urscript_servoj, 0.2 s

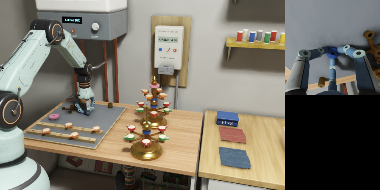R joints 2 42 86 0 43 -40, 549 -25 22, 0 0 -100, 80 60 0, 30, tips 0 -23 146, 21 12 146, -19 11 146. Torso joints 252. Base. Camera -695 -660 676, 90 23 -38, 25 -97 0
servoj([0.0431, 0.7394, 1.4949, 0.0079, 0.7459, -0.6971])
rq_move(201)
set_thumb([0.000, -0.023, 0.146])
set_index([0.021, 0.012, 0.146])
set_middle([-0.019, 0.011, 0.146])
set_torso([0.252])
set_base([0.000, 0.000, 0.0000])

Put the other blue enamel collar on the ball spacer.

servoj([0.0429, 0.7423, 1.4938, 0.0053, 0.7463, -0.6950])
rq_move(228)
set_thumb([0.000, -0.014, 0.142])
set_index([0.010, 0.005, 0.142])
set_middle([-0.008, 0.005, 0.141])
